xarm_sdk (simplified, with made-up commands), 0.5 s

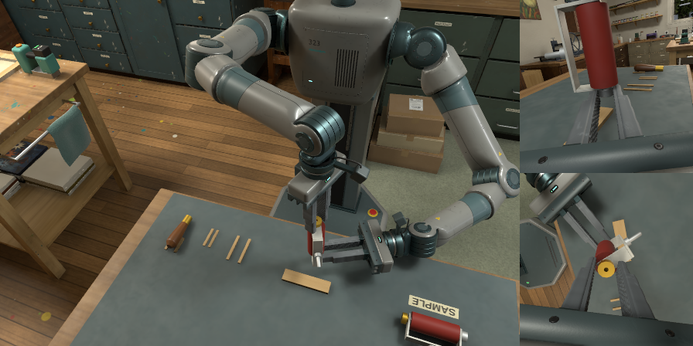R 645 104 220, -1 2 -100, 94 -35 -1, 32. L 640 110 84, 47 -89 -1, -89 -47 0, 21. Camera 1150 226 915, -62 -31 -72, -37 93 -7
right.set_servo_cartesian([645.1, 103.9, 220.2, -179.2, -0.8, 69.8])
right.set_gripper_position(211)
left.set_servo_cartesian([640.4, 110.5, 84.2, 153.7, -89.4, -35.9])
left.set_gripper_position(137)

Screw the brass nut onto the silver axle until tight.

right.set_servo_cartesian([645.1, 103.7, 220.4, -180.4, -1.1, 144.6])
left.set_servo_cartesian([640.3, 110.4, 85.1, 155.7, -89.7, -38.0])
left.set_gripper_position(0)
